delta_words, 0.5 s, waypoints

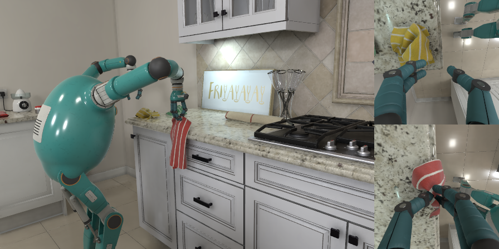R -51 264 1576, 1 100 -1, -76 0 -65, 0, tips 0 -11 145, 12 0 146, -12 -1 146. L -360 184 1984, 1 100 -1, -85 0 -53, 41, tips 0 30 145, 12 -28 147, -12 -29 146. Base. Camera 1242, -1 19 98, 100 3 0

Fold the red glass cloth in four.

R right 3 down 3 away 3 tipaway 0t500527485i500480488m500482490 L right 0 tipaway 0 open 1t500500500i500500500m500500500 B500500500
